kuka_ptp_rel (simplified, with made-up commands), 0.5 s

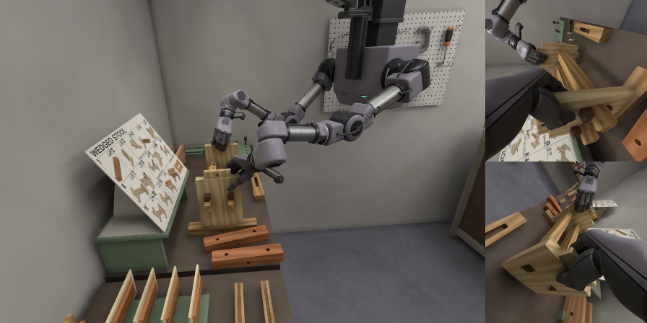R joints 43 -1 83 31 -93 -66, 669 -179 1001, 33 -6 -94, 32 94 6, 18, tips 15 28 125, 22 62 126, 5 62 125, -12 61 121, -30 57 109. L joints 63 3 38 54 -81 -129, 757 153 991, 66 -26 -71, 37 93 0, 18, tips 15 -29 124, 22 -62 125, 5 -63 125, -12 -63 121, -30 -58 109. Torso joints 624. Base. Camera 1003 884 1416, -34 -85 -40, -92 40 -5

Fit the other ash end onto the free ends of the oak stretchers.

R: PTP_REL {A1 0.38, A2 -1.58, A3 -0.95, A4 -1.79, A5 1.16, A6 0.14}
R: GRIP(3.2)
L: GRIP(3.2)
L: SET_little({little_x -0.6, little_y -1.2, little_z 0.3})
